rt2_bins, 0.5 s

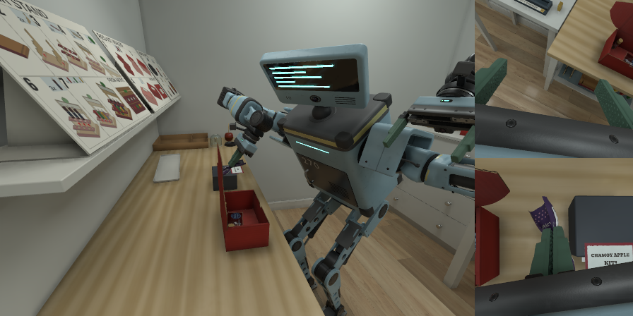R 454 -158 148, 52 -24 -82, -18 -97 17, 2. L 285 375 338, 74 0 -67, -4 -100 -5, 110. Base. Camera 812 566 478, -44 -83 -35, -88 47 -1

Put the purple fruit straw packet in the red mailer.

0 138 175 127 133 140 200 244 128 128 128 128 128 128 0 128 128 128
